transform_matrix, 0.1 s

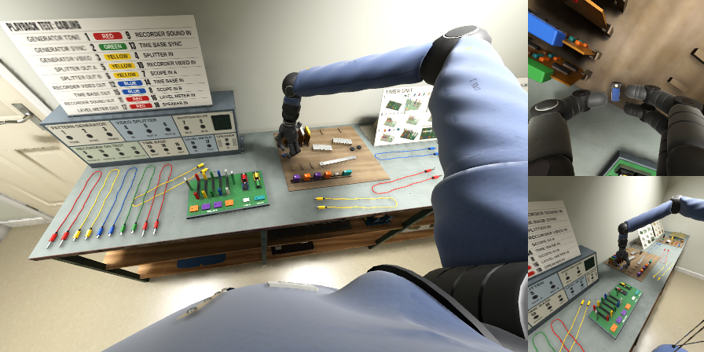R 804 -214 35, -1 0 -100, -88 -48 1, 25, tips 0 -24 159, 15 23 161, -15 23 160. Base. Head -7 52. Camera 132 -15 711, 61 -7 -79, -12 -99 0
matrix: 0.476 -0.879 -0.006 0.804 -0.879 -0.476 0.000 -0.214 -0.002 0.005 -1.000 0.035; gripper: 0.025; thumb: 0.000 -0.024 0.159; index: 0.015 0.023 0.161; middle: -0.015 0.023 0.160
base: 0.000 0.000 0.000
head: -0.122 0.903

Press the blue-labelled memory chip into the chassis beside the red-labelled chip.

matrix: 0.473 -0.881 -0.005 0.803 -0.881 -0.473 0.000 -0.213 -0.002 0.005 -1.000 0.021; thumb: 0.000 -0.025 0.158; middle: -0.015 0.022 0.160
